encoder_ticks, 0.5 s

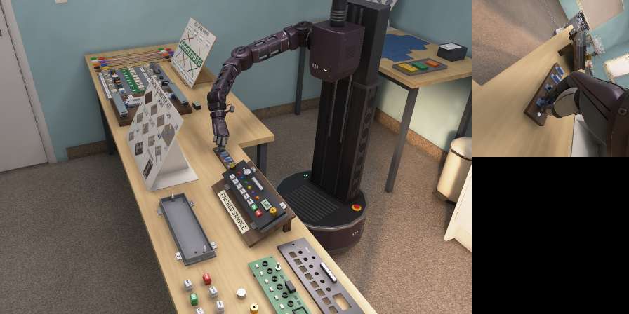R joints 76 23 -98 54 112 -39 -61, 630 -58 789, 20 -6 -98, 26 96 0, 5, tips 13 30 105, 20 47 107, 5 48 106, -8 34 56, -18 33 50. Torso joints 614. Base. Camera 1489 1125 1707, -52 -65 -55, -78 62 0
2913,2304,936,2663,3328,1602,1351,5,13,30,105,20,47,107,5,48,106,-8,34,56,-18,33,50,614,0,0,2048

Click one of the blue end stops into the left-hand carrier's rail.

2912,2303,937,2660,3328,1601,1349,0,16,54,94,17,34,101,4,38,101,-8,34,51,-17,33,47,614,0,0,2048
